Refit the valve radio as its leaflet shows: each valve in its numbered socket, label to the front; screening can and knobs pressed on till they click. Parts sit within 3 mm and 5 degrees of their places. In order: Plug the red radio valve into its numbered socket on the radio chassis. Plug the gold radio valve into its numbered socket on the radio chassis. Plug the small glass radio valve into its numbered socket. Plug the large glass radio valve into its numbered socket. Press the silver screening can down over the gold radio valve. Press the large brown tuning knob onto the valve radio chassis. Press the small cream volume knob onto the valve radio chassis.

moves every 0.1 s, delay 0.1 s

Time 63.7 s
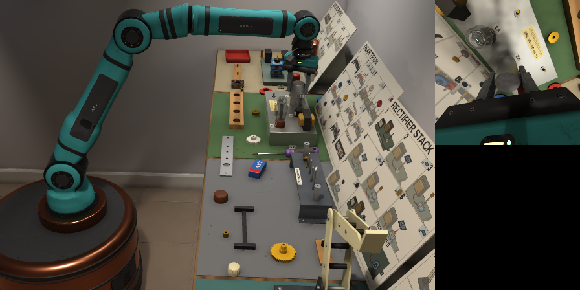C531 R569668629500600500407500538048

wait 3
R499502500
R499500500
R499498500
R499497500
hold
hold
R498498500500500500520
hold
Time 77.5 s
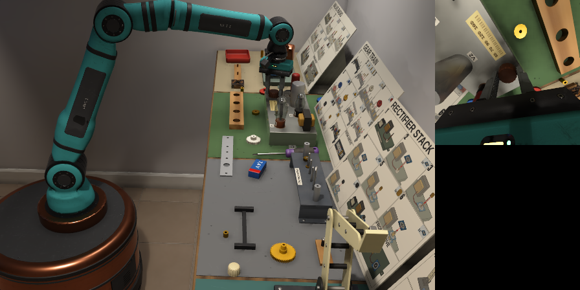C531 R551678646500600500407500537039

hold
R499500501
hold
hold
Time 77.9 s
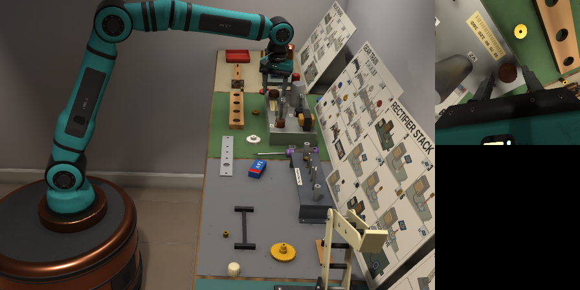C531 R551678646500600500407500537059

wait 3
R499492500
R498483499
R498468497500499500500
R497454494500498500500
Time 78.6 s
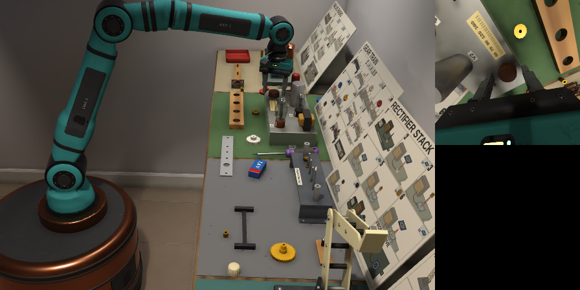C531 R551676646500600500407500537059

R496443487500497500500
R494438478500496500500
R492443464500496500500
R489452452500495500500
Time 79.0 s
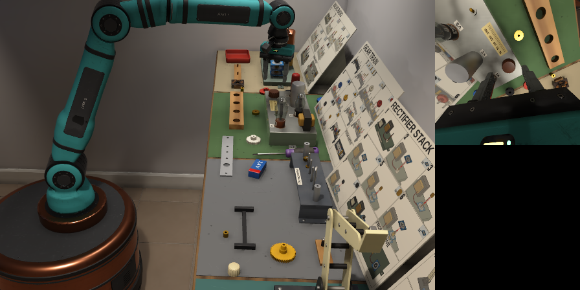C531 R550658641500600500406500534059

R487468441500495500500
R485481434500495500497
R484492430499496500500
R484498428499496500500
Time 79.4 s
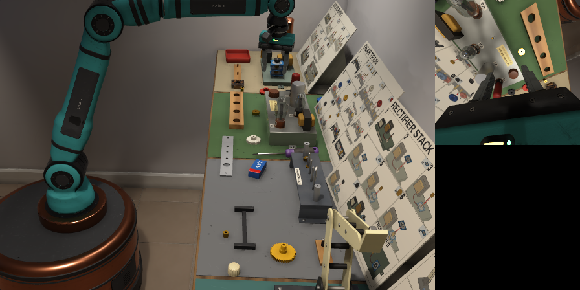C531 R546648623500600501404500529056

R484501428499496500500
R484501428499495500500
R484503429499495500500
R484503429499496500500
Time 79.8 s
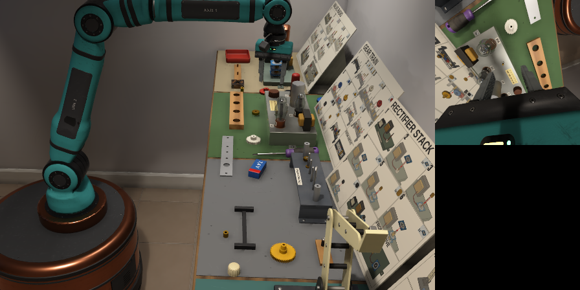C531 R541649599500600500403500524056

R483502429500496500500
R483502428500496500500
R483502428499495500500
R484502428499496500497
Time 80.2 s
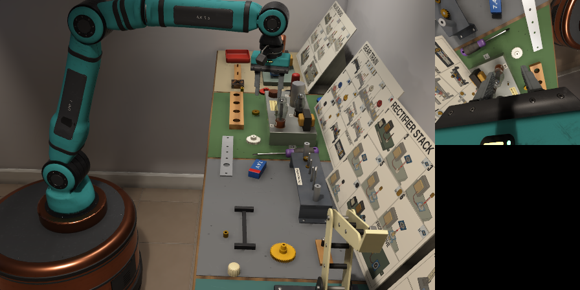C531 R537650576500600501402500519056

R484502429499496500497
R484502429499496500500
R484502429499495500500
R484502428499495500500
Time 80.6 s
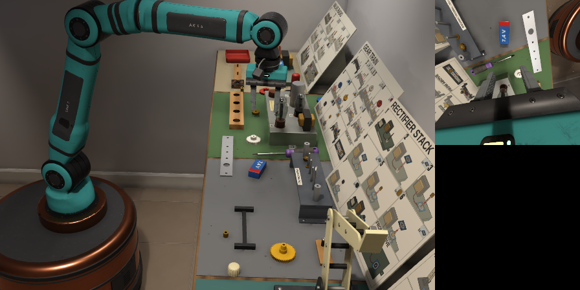C531 R532651553500600501401500514053

R484502428499496500500
R484502428499496500500
R484502429499496500500
R484502429499495500500
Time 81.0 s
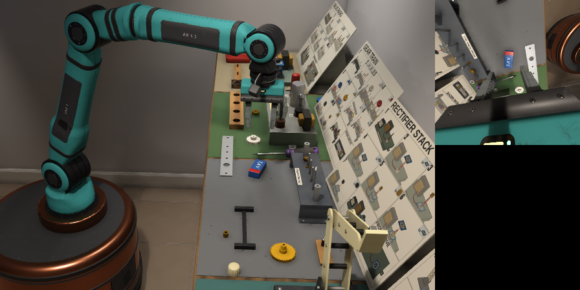C531 R527652530500600500400500509053

R484503429499495500500
R483502428499496501500
R484503428500496501500
R484502428500496500497
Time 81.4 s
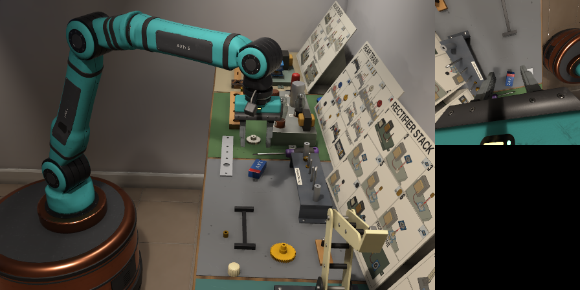C531 R522653507500600500400500504053

R484503429500496500500
R483502429499496500500
R484502429499495500500
R484502429499495500500
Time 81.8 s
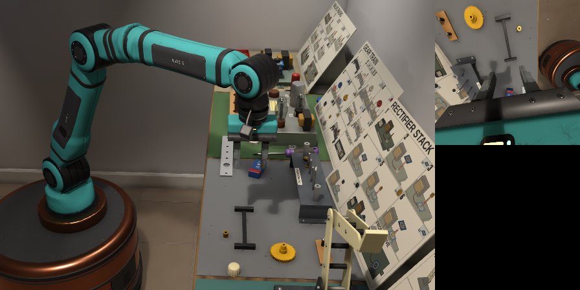C531 R517654484500600501400500499050

R484504429499495500500
R484508430499496500500
R484518433499496500500
R486528438499495500500
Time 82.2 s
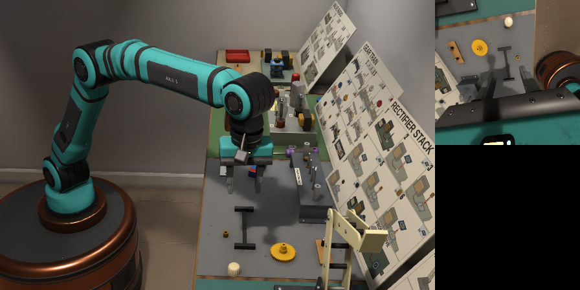C531 R512656461500600501400500494050

R488541448499495500500
R490550460499496500500
R493552475500497500500
R495548486500498500500
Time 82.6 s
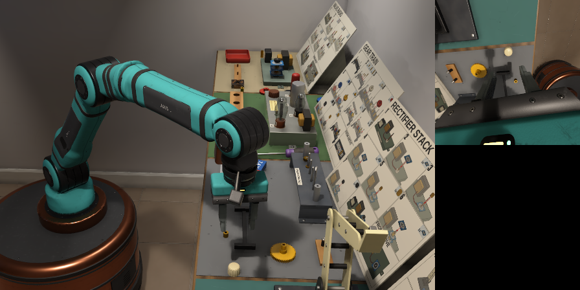C531 R509670444500600500401500488050

R497536494
R498525498499499500500
hold
R499504501
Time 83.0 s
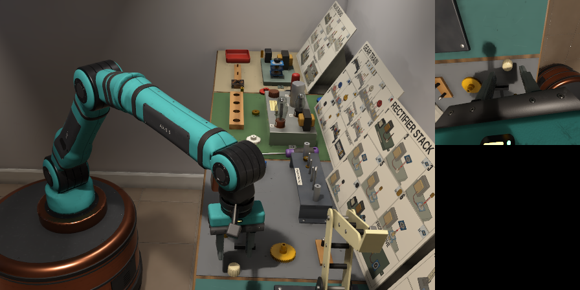C531 R508682442500600500401500487050

hold
hold
hold
R499504500
R499509500
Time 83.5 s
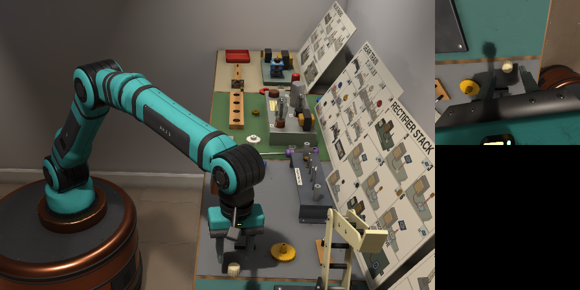C531 R508683442500600500401500487050

R499517500
R499521501
R499520501
R499515501500500500460
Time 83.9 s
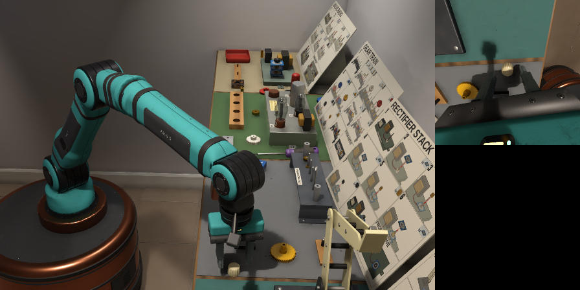C531 R508689442500600500401500487050

R499508501500500500460
R499503501500500500460
R499501501500500500473
hold
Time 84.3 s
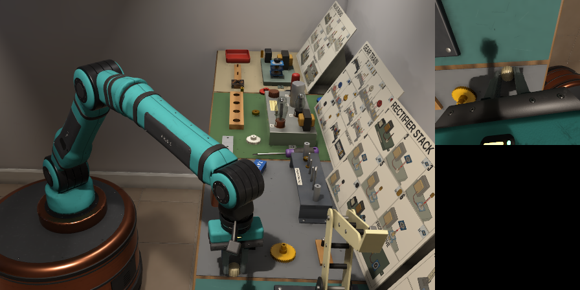C531 R508692442500600499401500487026

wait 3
R499494501
R499485501
R499468501
R499451503
R500438507
